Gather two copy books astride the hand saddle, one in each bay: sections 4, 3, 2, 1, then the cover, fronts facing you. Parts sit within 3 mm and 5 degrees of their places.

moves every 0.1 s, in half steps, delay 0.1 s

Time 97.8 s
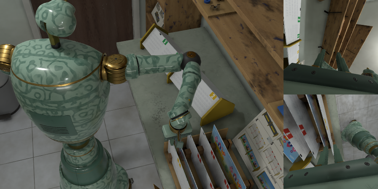C548 R532791441499600509403501474018e548736507 L437799587574435518437424485036e338803549

R506512478
R514528454
R520538436
R522544429497500499500
R521552434
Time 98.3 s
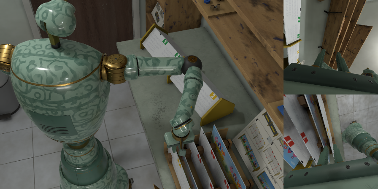C548 R534797433499600509403501474018e548736499 L437799587574435518437424485036e338803549

R519558443497502497500
R511556463
R506548483
R502530495
R500512500
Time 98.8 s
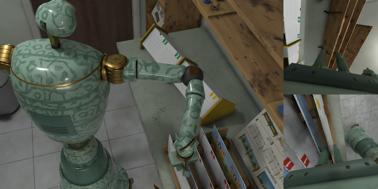C548 R538811421500600508403502475018e548737485 L437799587574435518437424485036e338803549

hold
R500500500
hold
R500500500500498500482
hold
R499500498500500500500
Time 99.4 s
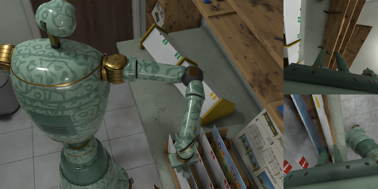C548 R538812421500600508403502475009e548737485 L437799587574435518437424485036e338803549

R502500499
R502496499
R500474500
R500446500
R498416501
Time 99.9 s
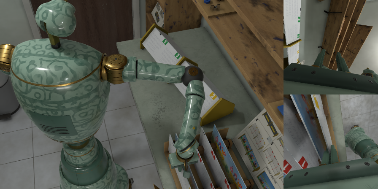C548 R538810421500600508403501475002e548737486 L437799587574435518437424485036e338803549

R498398501
R498388501
R498388501
R498388512
R499396526502500499500
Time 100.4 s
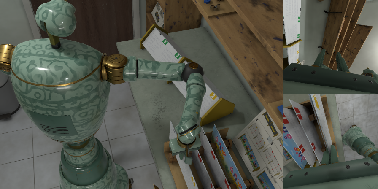C548 R538784421500600507403502474002e548735489 L437799587574435518437424485036e338803549

R501424558504498499500
R502452587503498497500
R506476607503496497500
R505494612504496499500e489486609
R505500612504496499500e480486613
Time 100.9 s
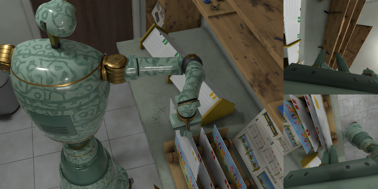C548 R538767439502600507404504473002e548734502 L437799587574435518437424485036e338803549

R505500612503496497500e470490615
R505500612503496497500e460492612
R504500614503496497500e449494612
R504500614504496499500e439494608
R503500613503496497500e428494606
